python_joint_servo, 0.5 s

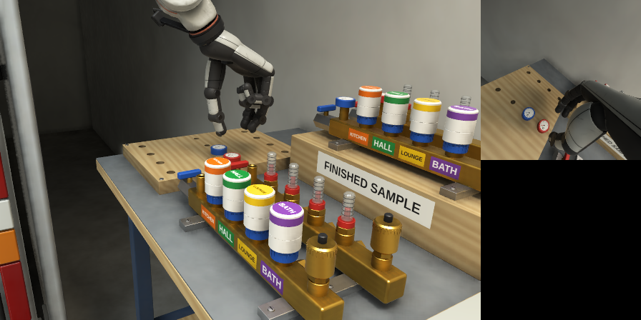R joints 5 11 97 -11 40 -10, 701 -36 976, -1 -1 -100, 100 -9 -1, 48, tips 22 32 177, 34 101 178, 9 101 178, -14 57 94, -31 55 85. Torso joints 403. Base. Camera 153 -672 1202, 62 70 -34, 75 -66 2
arm.servo_j([0.088, 0.198, 1.697, -0.190, 0.705, -0.178])
arm.gripper.move(0.048)
arm.move_thumb(0.022, 0.032, 0.177)
arm.move_index(0.034, 0.101, 0.178)
arm.move_middle(0.009, 0.101, 0.178)
arm.move_ring(-0.014, 0.057, 0.094)
arm.move_little(-0.031, 0.055, 0.085)
torso.move(0.403)
base.move(0.000, 0.000, 0.000)

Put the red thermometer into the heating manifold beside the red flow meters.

arm.servo_j([0.036, 0.241, 1.764, -0.347, 0.585, 0.151])
arm.move_thumb(0.021, 0.032, 0.177)
arm.move_ring(-0.014, 0.057, 0.093)
arm.move_little(-0.030, 0.055, 0.085)
base.move(0.000, 0.000, 0.001)
